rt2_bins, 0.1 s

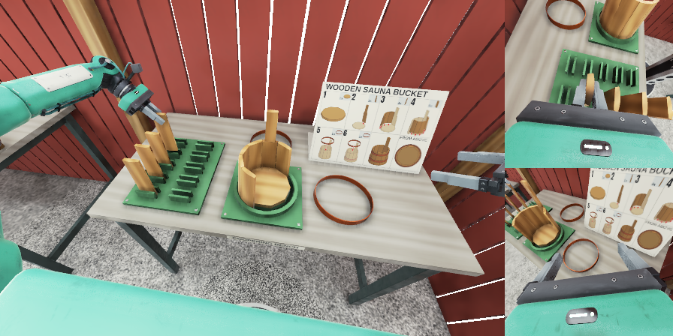R 495 -387 1065, 64 55 -54, 64 -77 -1, 110. L 677 418 985, -4 -69 -72, -100 -1 6, 13. Base. Camera 130 12 1390, 66 10 -74, 15 -99 0

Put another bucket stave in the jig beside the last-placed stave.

0 128 128 128 128 128 128 0 133 118 136 128 127 139 255 128 128 128
